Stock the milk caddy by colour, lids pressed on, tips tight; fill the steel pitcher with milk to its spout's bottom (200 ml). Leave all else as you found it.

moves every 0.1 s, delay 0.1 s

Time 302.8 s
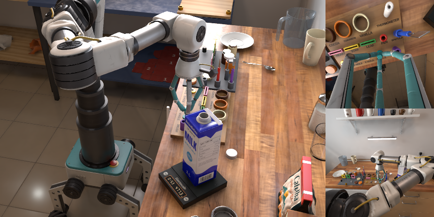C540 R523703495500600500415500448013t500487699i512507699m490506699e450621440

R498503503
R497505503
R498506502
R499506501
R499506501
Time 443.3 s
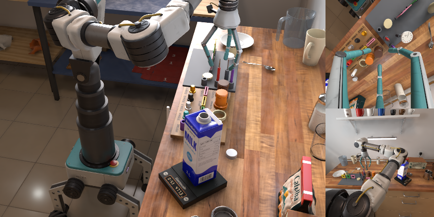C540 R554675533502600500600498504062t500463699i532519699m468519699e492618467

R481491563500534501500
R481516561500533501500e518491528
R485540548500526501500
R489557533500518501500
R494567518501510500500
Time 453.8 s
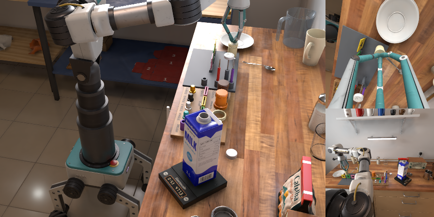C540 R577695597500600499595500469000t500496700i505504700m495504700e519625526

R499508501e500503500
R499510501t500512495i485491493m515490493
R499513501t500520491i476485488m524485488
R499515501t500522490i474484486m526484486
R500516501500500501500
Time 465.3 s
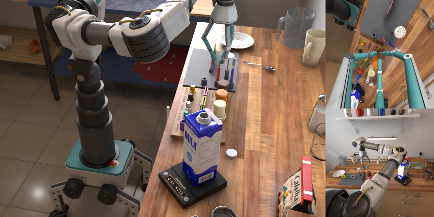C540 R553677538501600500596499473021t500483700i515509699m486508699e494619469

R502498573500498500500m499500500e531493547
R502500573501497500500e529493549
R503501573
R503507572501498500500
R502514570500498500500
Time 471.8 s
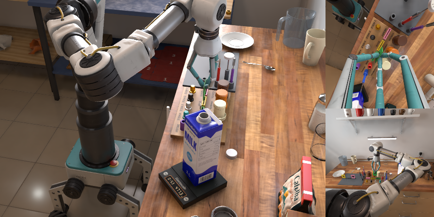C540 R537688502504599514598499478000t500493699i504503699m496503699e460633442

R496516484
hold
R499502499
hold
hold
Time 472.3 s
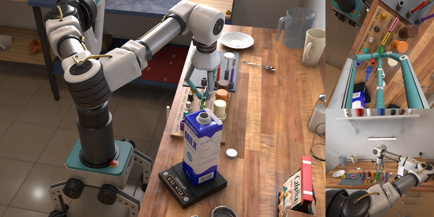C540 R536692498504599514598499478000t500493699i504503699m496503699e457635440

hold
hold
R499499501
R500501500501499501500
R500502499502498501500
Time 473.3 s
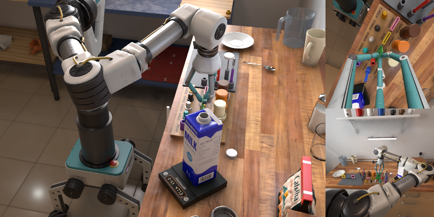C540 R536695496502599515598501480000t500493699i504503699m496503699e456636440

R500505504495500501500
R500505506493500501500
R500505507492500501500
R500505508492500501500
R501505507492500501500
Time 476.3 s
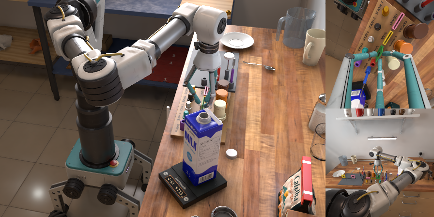C540 R537695499500600502598501480020t500483699i514508699m486509699e464635443

R506460535
R510464553
R512472565e543480530
R513483572e546482536
R514490575
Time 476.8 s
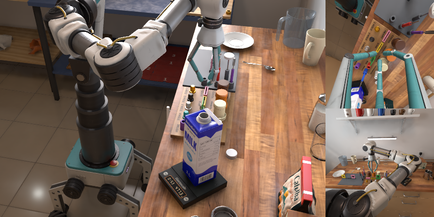C540 R541683518500600502598501480022t500483699i515509699m485509699e478627453

R514495576
R514498576499500500500
R514499576
R514499576
R514499576e538493554
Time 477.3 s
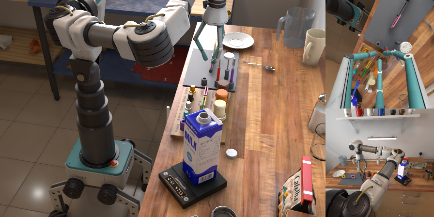C540 R548682547499600500598501480022t500483699i515509699m485509699e498623472

R513499576500501499500e534494558
R514499576e532493560
R514500576e528494563
R514502576500500499500e525497565
R513505575
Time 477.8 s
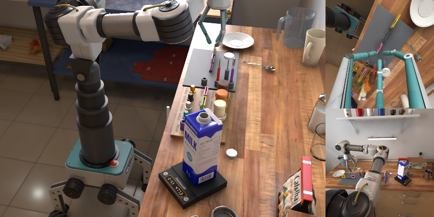C540 R555682577499600500598501479022t500483699i515509699m485509699e511620497

R512514572
R511522565
R508528547
R505527529
R502519513
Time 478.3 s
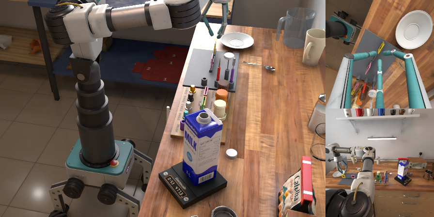C540 R560691600499600500598500479022t500483699i515509699m485509699e518624518

hold
hold
hold
R499500501
hold
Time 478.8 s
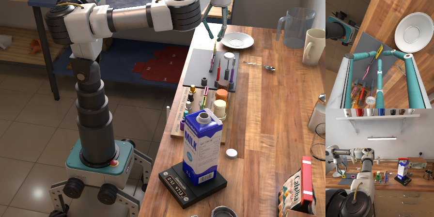C540 R560693601500600500598500479022t500483699i515509699m485509699e518626519

hold
hold
hold
R499500501
hold
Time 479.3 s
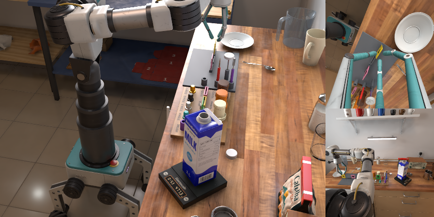C540 R560694601500600500598500479022t500483699i515509699m485509699e518626519

hold
R499506501
R499513501
R498518502500501500500
R498518502
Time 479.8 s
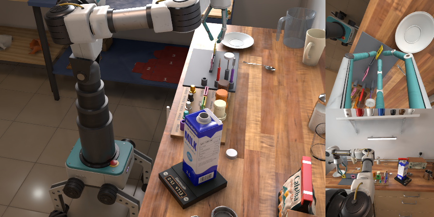C540 R560697601500600500598500479022t500483699i515509699m485509699e518628519

R499512502
R499506501e501501502
hold
hold
hold
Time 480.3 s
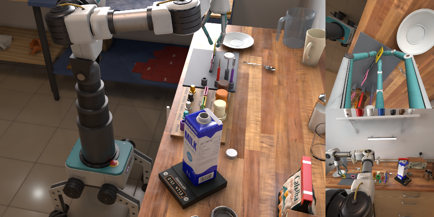C540 R560700601500600500598500478022t500483699i515509699m485509699e519629518

hold
Rt500504500i496498500m504498500
hold
Rt500504500i496498500m504498500
Rt500504500i496498500m504498500
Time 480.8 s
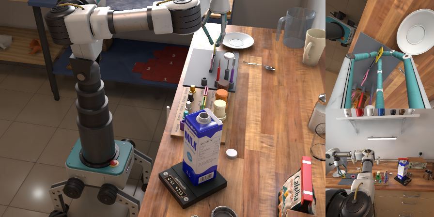C540 R560700601500600500598500478014t500487699i512507699m489507699e519629518

Rt500504500i496498500m504498500
Rt500504500i496498500m504498500
Rt500504500i496498500m504497500
Rt500500501i496497500m504497500
Rt500499500i500499500m504497500
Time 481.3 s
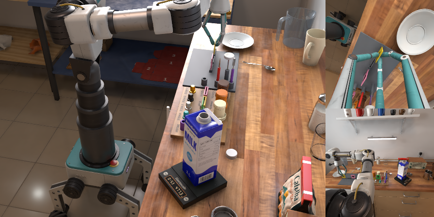C540 R560700601500600500598500478004t500491700i506504700m493504700e519629518

Rt500502499i499499499m501499499
Rt500509497i492495496m508495496
Rt500515494i483490492m515491492
Rt500518493i479487490m520487490
hold
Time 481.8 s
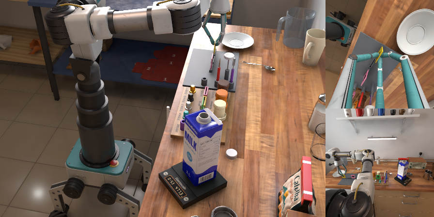C540 R560700601500600500598500478000t500493699i504504699m496504699e519629518

Ri481488491
hold
hold
R499491501
R499480501
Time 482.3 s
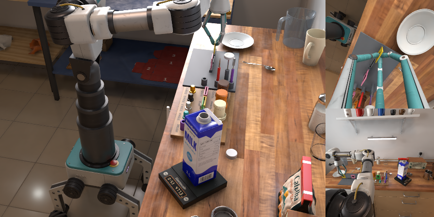C540 R560700601500600500598500478000t500493699i504503699m496503699e518629518

R499464498
R497453493
R495448481
R492449467499500500500
R489460453498500500500e487478460
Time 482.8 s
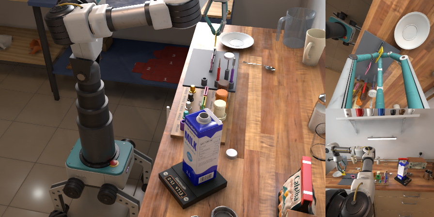C540 R559683596500600500598500478000t500493699i504503699m496503699e516621514

R487473442497500501500
R486488436496500501500
R485499433496500501500
R485506432495500501500
R484509432495500501500
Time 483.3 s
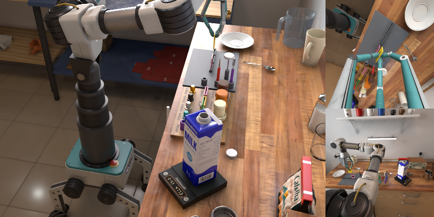C540 R553678571500600496598499478000t500493699i504503699m496503699e509618494

R484510433495500502500e477506450
R485510433495500502500e474505451
R485510433495500501500
R485510433495500501500e468500454
R485511433495500501500e463496454
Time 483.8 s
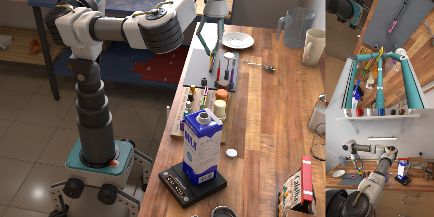C540 R547682543498600490598499478000t500493699i504503699m496503699e498620474

R485512434496500501500e462499456
R485515436497500501500e462505458
R486518440
R489520454
R492519470
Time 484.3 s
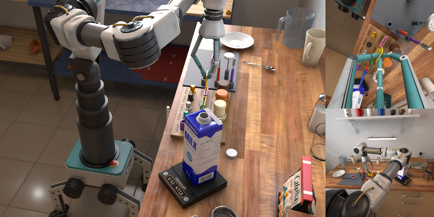C540 R541689518497599487598500478000t500493699i504503699m496503699e483622458

R496513486
hold
R499502500
hold
hold
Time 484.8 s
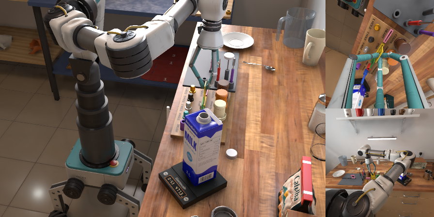C540 R540692514497599487598500478000t500493699i504503699m496503699e481624455

hold
hold
R500499502
R500500503500501502500
R501501504
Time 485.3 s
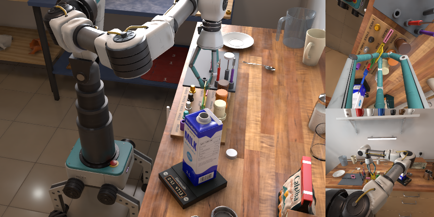C540 R540693514497599487598500478000t500493699i504503699m496503699e481624455

R501503504
R500504504
R500504504
R499505503501500500500
R499505501503500500500
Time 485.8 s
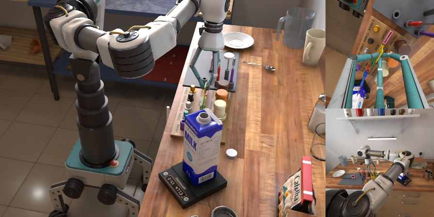C540 R540695515495599487597502477000t500493699i504503699m496503699e483625456

R499505498505500499500
R498505496506500498500m519488491
R498505495507500498500
R497505495508500498500
R498505496508500498500
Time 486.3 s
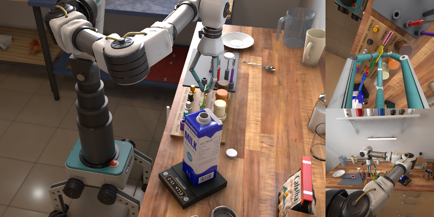C540 R540697514497600495597502478000t500493699i504503699m496503699e478628452

R498506497506500499500
R499506499
R499505501
R499499502
hold
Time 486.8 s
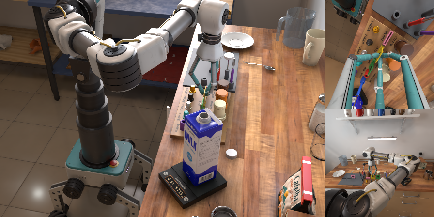C540 R540699513498600500597502478000t500493699i504504699m496504699e475630450

hold
R500499501
hold
hold
R499498501t500515495i483489492m517489492
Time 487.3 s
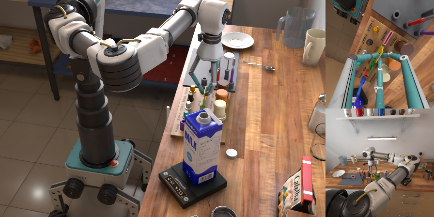C540 R540699513498600500597502478000t500493699i504504699m496504699e475630450

Rt500507498i492495497m508495497
Rt500499500i501500500m499500500
R499498501i501500500m499500500
Rt500499500i501501500m499501500
Rt500499500i502501500m498501500
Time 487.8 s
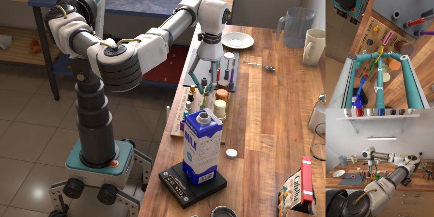C540 R540698513498600500597502478003t500491699i506505699m494505699e475630450

Rt500497500i503501500m497501500
Rt500494500i506502500m494502500
R499498501t500498500i502500500m497500500
R499492502t500495500i506503500m494503500
R500484504t500497500
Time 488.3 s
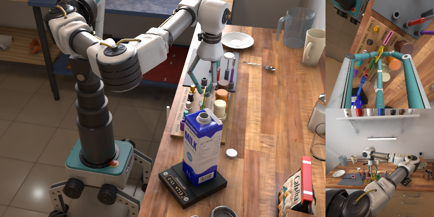C540 R540698513498600500597502478014t500486699i511507699m489507699e475630450

R502472514
R505463526
R508463542
R510468554e532479531
R511479563e537483537
